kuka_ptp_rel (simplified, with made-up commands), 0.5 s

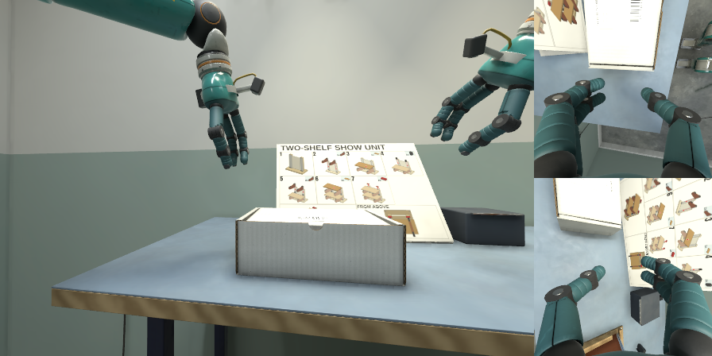R joints 115 91 -67 103 106 -63 34, 595 -241 224, 48 40 -78, 85 2 53, 50, tips 0 -34 145, 12 33 147, -12 33 147. L joints 142 67 -99 92 -64 76 -129, 568 145 193, 15 -16 -98, -99 0 -15, 50, tips 0 34 146, 12 -33 147, -12 -33 147. Torso joints 375. Base. Camera 183 15 152, 99 17 1, 17 -99 0

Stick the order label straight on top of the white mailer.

R: PTP_REL {A1 -0.16, A2 -0.02, A3 -0.08, A4 -0.02, A5 -0.01, A6 0.14, A7 -0.07}
R: GRIP(49.6)
L: PTP_REL {A1 -0.82, A2 11.54, A3 1.51, A4 3.12, A5 0.33, A6 -0.68, A7 -7.92}
L: GRIP(50.4)
